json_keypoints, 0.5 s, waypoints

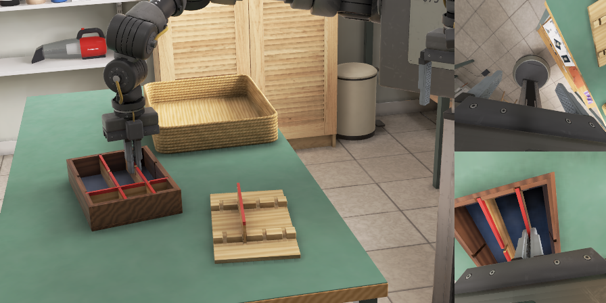R 548 -526 884, 0 -1 -100, -87 50 -1, 4. L 371 107 1087, 0 0 -100, 0 -100 0, 110. Base. Camera 1557 596 1511, -71 -60 -37, -63 77 -4
{"right": {"points": [547.6, -525.3, 1004.2, 558.1, -532.3, 884.3, 537.5, -520.3, 884.2]}, "left": {"points": [371.3, 106.7, 1207.4, 371.5, 41.6, 1087.4, 371.3, 171.6, 1087.3]}, "base": [0.0, 0.0, 0.000]}

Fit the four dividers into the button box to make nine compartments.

{"right": {"points": [547.9, -525.5, 1002.0, 566.9, -537.5, 882.1, 528.9, -515.6, 881.9]}, "left": {"points": [372.0, 106.4, 1207.3, 372.1, 41.4, 1087.3, 371.9, 171.4, 1087.2]}, "base": [0.1, 0.0, 0.000]}
